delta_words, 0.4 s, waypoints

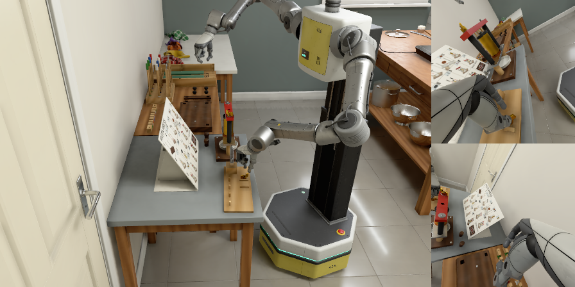R -61 635 1921, 0 100 0, -70 0 -72, 20, tips 16 26 122, 17 76 123, 7 47 80, -11 43 71. L 136 943 1378, 0 100 -1, 52 -1 -85, 7, tips 16 -34 134, 17 -67 135, 7 -47 80, -11 -43 71. Base. Camera 1007, 0 51 86, 100 0 0

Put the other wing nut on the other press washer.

R open 1t500500500i500501500m500500500r500500500 L right 1 down 30 tipaway 0 open 1t500500500i500499500m501500500r500500500 B500500500
